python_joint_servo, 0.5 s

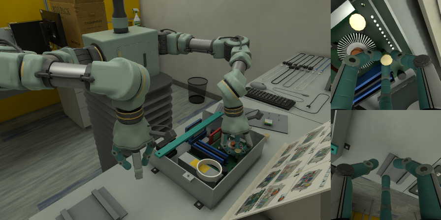R joints 119 49 -116 99 -103 101 -77, 496 -303 184, 0 0 -100, 1 -100 0, 32, tips 0 -24 146, 21 12 147, -21 12 147. L joints 94 17 -102 85 -126 92 40, 586 63 65, 22 5 -98, 98 -4 21, 18, tips 0 18 147, 14 -8 145, -14 -8 145. Torso joints 310. Base. Camera 840 -519 587, -63 59 -51, 69 72 -2
right.servo_j([2.076, 0.861, -2.027, 1.728, -1.806, 1.760, -1.352])
right.gripper.move(0.032)
right.move_thumb(0.000, -0.024, 0.146)
right.move_index(0.021, 0.012, 0.147)
right.move_middle(-0.021, 0.012, 0.147)
left.servo_j([1.637, 0.292, -1.784, 1.483, -2.199, 1.610, 0.706])
left.gripper.move(0.018)
left.move_thumb(0.000, 0.018, 0.147)
left.move_index(0.014, -0.008, 0.145)
left.move_middle(-0.014, -0.008, 0.145)
torso.move(0.310)
base.move(0.000, 0.000, 0.000)

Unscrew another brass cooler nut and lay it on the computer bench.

right.servo_j([2.075, 0.861, -2.027, 1.727, -1.805, 1.760, -1.353])
right.move_index(0.020, 0.012, 0.146)
left.servo_j([1.556, 0.258, -1.635, 1.268, -2.167, 1.792, 1.353])
left.gripper.move(0.003)
left.move_thumb(0.000, 0.002, 0.139)
left.move_index(-0.005, 0.002, 0.134)
left.move_middle(0.004, 0.002, 0.135)
